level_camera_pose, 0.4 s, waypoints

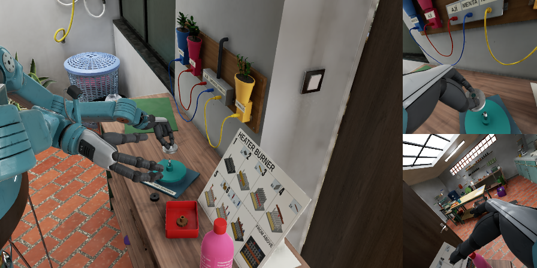R -85 428 586, 90 25 36, 36 3 -93, 96, tips 15 -12 123, 21 106 124, 4 106 125. L -80 737 1072, 47 86 -18, -37 1 -93, 8, tips 15 -30 124, 16 -60 125, 7 -45 63. Base. Camera 877, 3 54 84, 100 -5 0
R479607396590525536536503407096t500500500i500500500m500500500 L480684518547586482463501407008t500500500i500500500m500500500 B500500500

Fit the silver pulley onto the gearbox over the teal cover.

L480687510547586481462501408000t502483495i502517494
